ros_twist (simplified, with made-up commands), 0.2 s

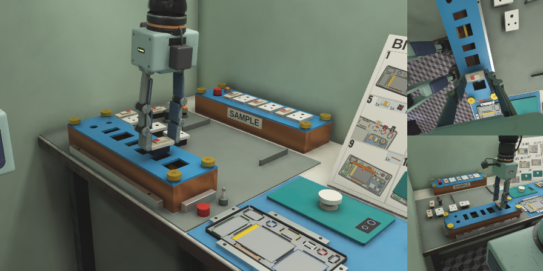R 373 -41 901, -5 5 -100, 100 1 -5, 51. Base. Camera -69 -619 1200, 64 67 -38, 73 -68 2

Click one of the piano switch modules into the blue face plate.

twist: {linear: {x: 0.004, y: 0.003, z: -0.007}, angular: {x: 0.00, y: 0.00, z: 0.02}}
gripper: {position: 0.044}
cmd_vel: {linear: {x: 0.000, y: 0.000}, angular: {z: 0.00}}
